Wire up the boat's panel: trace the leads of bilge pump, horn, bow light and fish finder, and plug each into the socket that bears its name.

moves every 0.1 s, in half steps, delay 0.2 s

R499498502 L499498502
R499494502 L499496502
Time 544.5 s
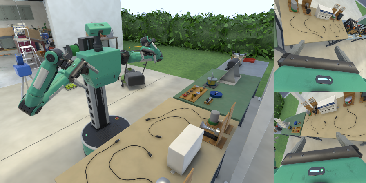C527 R438579439580561498467541415110e337618444 L521585555514559421414468461110e550604667

R499486502e501488498 L499486502e500488500
R499474502e500474500 L499472502e499474502
R497460503e500462500 L497460503e500464500
R497452503e505458497 L497452503e503462493
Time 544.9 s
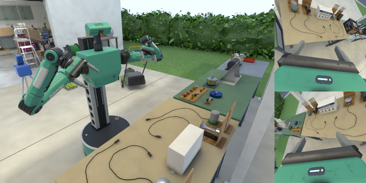C527 R438575438579561498467541415110e337615444 L521582555514559421414468461110e550601667

R499450502e508456496 L499450502e506462487
R500452500e505456497 L500452500e505460491
R499460502e503462500 L499460502e501462498
R497462503e502464501 L497462503e500464500
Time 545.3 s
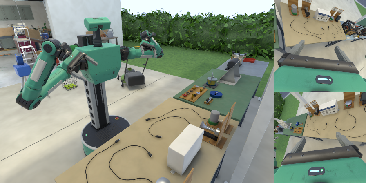C527 R438565438579561498467541415110e338605443 L521572555513559421414468461110e551591665

R497456503e503458500 L497456503e501460498
R499458502e500460500 L499460502e500460500
R499458502e503460500 L499460502e501462498
R499458502e502460501 L499458502e500460500
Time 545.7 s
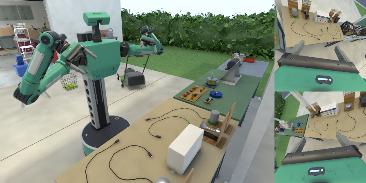C527 R438556439579561498467541415110e338596443 L521563555514559421414468461110e551583665

R499456502e500458500 L499456502e500458500
R497456503e500460500 L499458502e500460500
R497456503e503458500 L499456502e500458500
R499462502e499460502 L497460503e497458503
